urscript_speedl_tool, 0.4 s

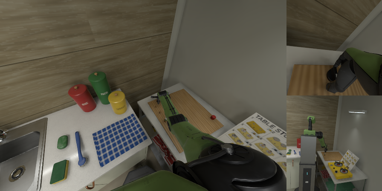R 151 739 598, 0 100 0, 15 0 99, 31, tips 15 15 125, 15 79 126, 7 44 74, -10 40 66. Base. Head -18 48. Camera 1614, 0 74 67, 100 0 0

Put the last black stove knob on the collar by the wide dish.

speedl(in_tool([0.000, 0.000, 0.000, 0.00, 0.00, 0.00]), a=5)
rq_move(191)
set_thumb([0.000, 0.012, 0.000])
set_index([0.000, -0.011, -0.002])
set_middle([0.000, 0.000, 0.000])
set_ring([0.000, 0.000, 0.000])
set_base([0.000, 0.000, 0.000])
set_head([0.00, 0.00])
